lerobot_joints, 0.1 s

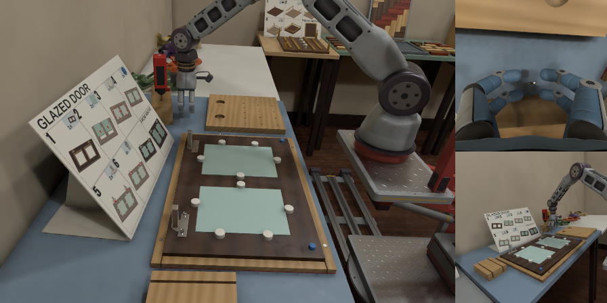R joints 19 47 82 0 51 -114, 917 -214 848, 0 0 -100, -8 100 0, 27, tips 18 -21 130, 18 21 131, -18 21 131, -18 -21 131. Torso joints 367. Base. Camera 800 875 1356, -3 -85 -53, -100 0 5
{"j1.pos": 19.0, "j2.pos": 47.3, "j3.pos": 81.7, "j4.pos": -0.2, "j5.pos": 51.0, "j6.pos": -113.6, "grip.pos": 21, "thumb_x.pos": 18.3, "thumb_y.pos": -21.5, "thumb_z.pos": 130.3, "index_x.pos": 18.4, "index_y.pos": 21.1, "index_z.pos": 130.8, "middle_x.pos": -18.4, "middle_y.pos": 20.7, "middle_z.pos": 130.6, "ring_x.pos": -18.4, "ring_y.pos": -21.1, "ring_z.pos": 130.5, "t1.pos": 367.0, "forward.pos": 0.0, "left.pos": 0.0, "turn_left.pos": 0.0}

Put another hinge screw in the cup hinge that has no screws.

{"j1.pos": 19.0, "j2.pos": 47.8, "j3.pos": 81.9, "j4.pos": -0.2, "j5.pos": 50.4, "j6.pos": -115.1, "grip.pos": 21, "thumb_x.pos": 18.3, "thumb_y.pos": -20.8, "thumb_z.pos": 130.3, "index_x.pos": 18.4, "index_y.pos": 20.4, "index_z.pos": 130.7, "middle_x.pos": -18.4, "middle_y.pos": 20.5, "middle_z.pos": 130.5, "ring_x.pos": -18.4, "ring_y.pos": -20.4, "ring_z.pos": 130.4, "t1.pos": 367.0, "forward.pos": 0.0, "left.pos": 0.1, "turn_left.pos": 0.0}
